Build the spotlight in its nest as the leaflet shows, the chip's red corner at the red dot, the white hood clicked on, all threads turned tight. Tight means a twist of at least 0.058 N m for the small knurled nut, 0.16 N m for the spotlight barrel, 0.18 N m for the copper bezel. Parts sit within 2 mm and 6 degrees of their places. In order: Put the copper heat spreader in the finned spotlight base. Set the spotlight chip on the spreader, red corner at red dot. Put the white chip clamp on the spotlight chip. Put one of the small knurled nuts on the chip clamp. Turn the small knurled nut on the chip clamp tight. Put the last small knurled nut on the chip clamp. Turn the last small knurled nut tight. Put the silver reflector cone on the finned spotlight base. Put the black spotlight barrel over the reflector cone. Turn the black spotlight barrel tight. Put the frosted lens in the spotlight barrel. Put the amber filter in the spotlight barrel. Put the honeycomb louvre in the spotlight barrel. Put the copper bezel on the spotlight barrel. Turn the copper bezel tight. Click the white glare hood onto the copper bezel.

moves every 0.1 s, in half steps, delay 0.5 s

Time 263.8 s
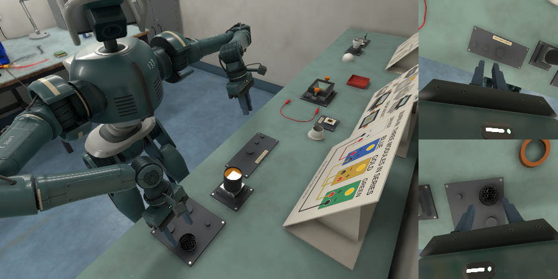C541 R477656331529594483447500415060e398582309 L532630434529594482448500415018e530591517

hold
hold
R513504492498500500500
R524510485
R526514483
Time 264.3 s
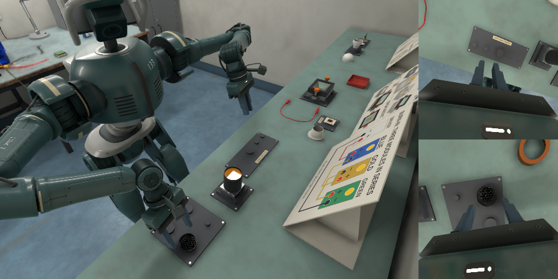C541 R477657331528594482446501416060e398582309 L532630434529594482448500415018e530591517

R520516486
R511514491
R504512497
R500508500
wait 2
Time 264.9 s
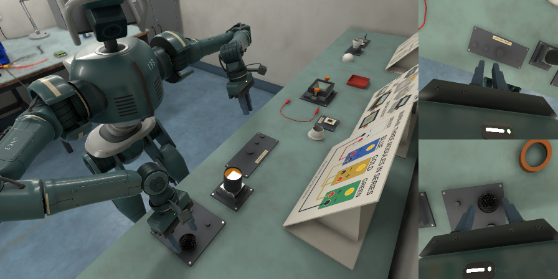C541 R481659329528594482446500416060e401583309 L532630434529594482448500415018e530591517

hold
R500498500498500500487
hold
hold
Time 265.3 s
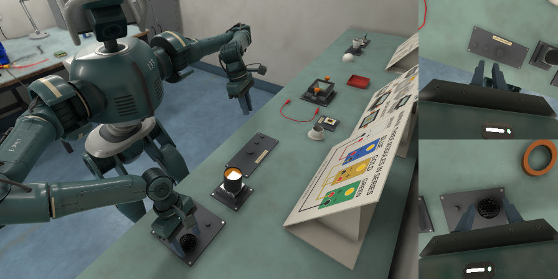C541 R483661327528594482446500416060e402585309 L532630434529594482448500415018e530591517

hold
hold
hold
R502482502
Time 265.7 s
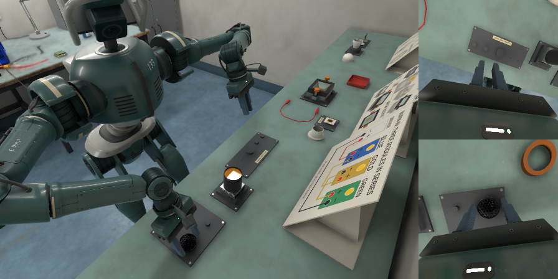C541 R483661328529594481446499416051e402585309 L532630434529594482448500415018e530591517

R503462506500498500500
R513444526500494500500e509468505
R522436547502488500500
R532440568500482500500
R537450579500478500500
R540458586500476500500
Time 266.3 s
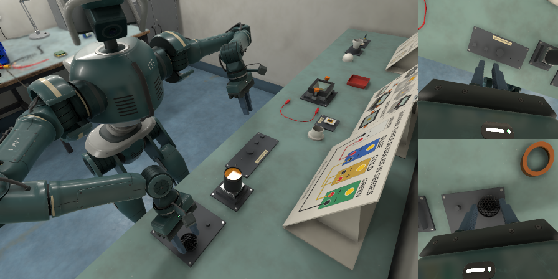C541 R483658328529594481446499416049e402584309 L532630434529594482448500415018e530591517

R542466588500476500500e567472526
R541472590502478500500e569476531
R541478590502478500500e568482535
R536486581500476502500
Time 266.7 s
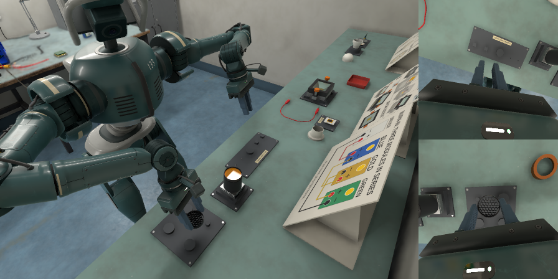C541 R488645340531594484455499411049e407577311 L532630434529594482448500415018e530591517

R532490568500476500500
R520500549502480500500
R512506530502484500500
R506506513
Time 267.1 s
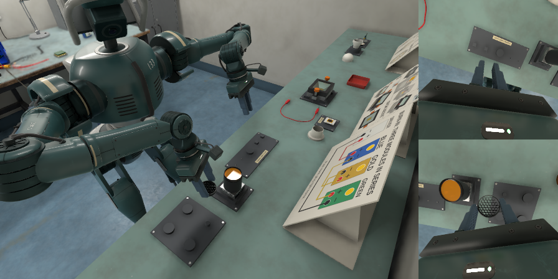C541 R497638359533594490472500404049e421572316 L532630434529594482448500415018e530590517

R501502504
hold
hold
hold
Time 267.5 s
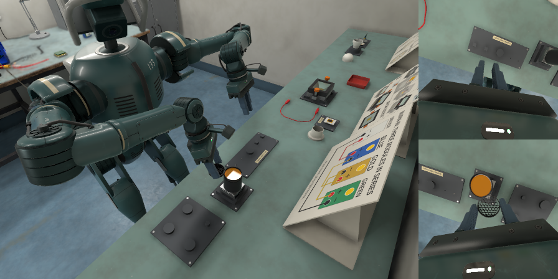C541 R503637373533594496488500401049e433571322 L532630434529594482448500415018e530591517

hold
hold
R518500498
R537502496500500498500
R547504496
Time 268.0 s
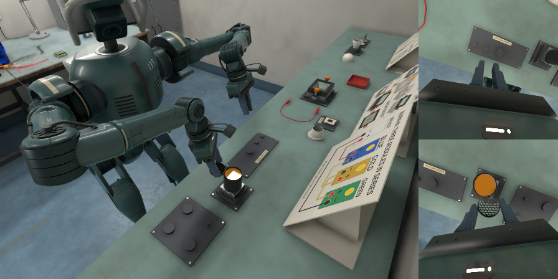C541 R503637374533594496490500401049e434571323 L532630434529594482448500415018e530591517

R549506496
R537508496
R518508498498500498500
R506506501
hold
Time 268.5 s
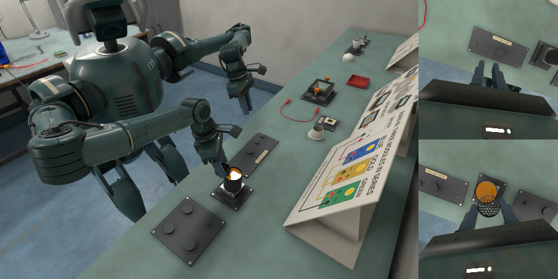C541 R509638373534594497490500401049e436572324 L532630434529594482448500415018e530591517

hold
hold
R500500498
hold
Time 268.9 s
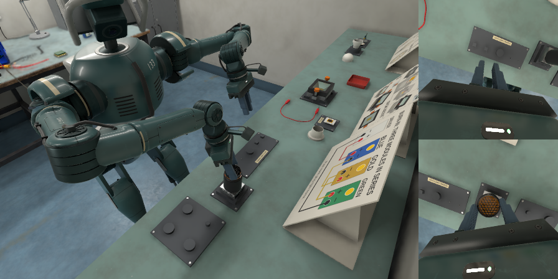C541 R515639373534594496490500401049e440574327 L532630434529594482448500415018e530591517

R498502498
R498504500
R500504500
R500504500
R500504500
R500506500
hold
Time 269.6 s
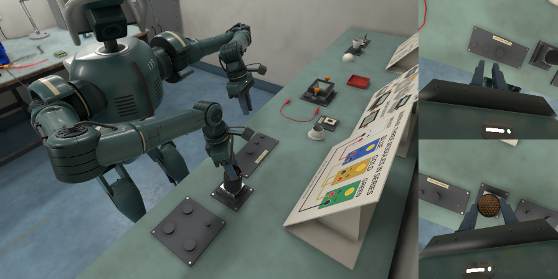C541 R515640372534594496490499401049e440574327 L532630434529594482448500415018e530591517

R500504500
hold
R500500500
hold
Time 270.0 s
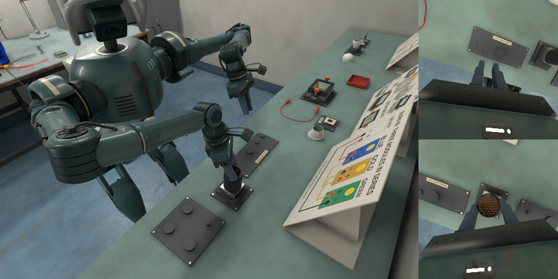C541 R515640373534594496490499401049e440575327 L532630434529594482448500415018e530591517

hold
hold
hold
hold
R500500500500500500511
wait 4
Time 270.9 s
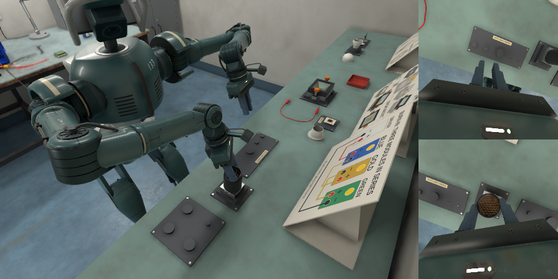C541 R515641373534594496490500401049e441575327 L532630434529594482448500415018e530591517

hold
R499486494
R494474485500500500511
R479474461500500502500
R465484437501502506500
R457494420501504508500
